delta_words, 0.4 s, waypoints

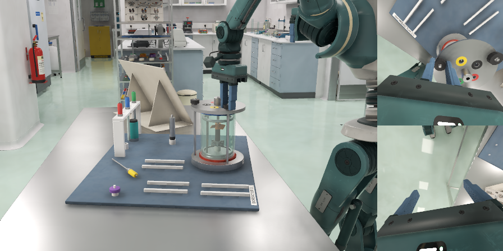R 463 96 1620, 0 100 0, -86 0 -51, 110. L 115 256 1125, 0 100 0, -52 0 85, 27. Base. Camera 474, 0 27 96, 100 0 0

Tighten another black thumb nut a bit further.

R right 0 L right 1 cw 3 close 27 B500500500
